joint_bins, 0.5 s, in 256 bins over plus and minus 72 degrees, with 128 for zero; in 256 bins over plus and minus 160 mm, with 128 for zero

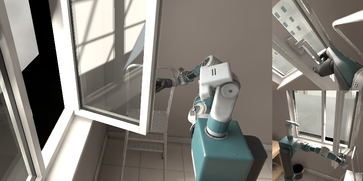R joints 42 114 -102 74 44 79 123, 276 -600 1218, 50 82 -27, 86 -50 9, 9, tips 15 34 124, 14 71 127, 6 43 74, -10 40 66, -22 39 60. Torso joints 874. Camera 321 669 2041, 4 -84 -55, -100 -8 4

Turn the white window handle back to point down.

127 125 132 124 127 126 131 6 128 119 128 126 137 131 128 128 128 128 128 128 128 128 128 128
